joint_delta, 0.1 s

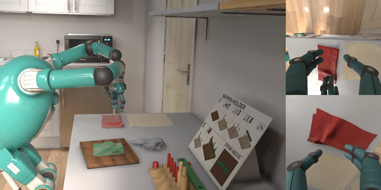R joints 118 49 -75 98 96 -91 -36, 503 -49 88, 0 0 -100, -36 93 0, 57, tips 0 -38 145, 12 36 146, -12 37 147. L joints 132 60 -89 102 -71 84 66, 501 108 133, 0 0 -100, 100 -3 0, 52, tips 0 35 145, 12 -34 147, -12 -34 147. Torso joints 358. Base. Camera 305 -1797 559, 19 96 -22, 98 -18 3

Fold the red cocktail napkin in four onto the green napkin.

R494489497493490510591501t500500500i500500500m500500500 L500500500500500500500501t500499500i500500500m500500500 B500500500
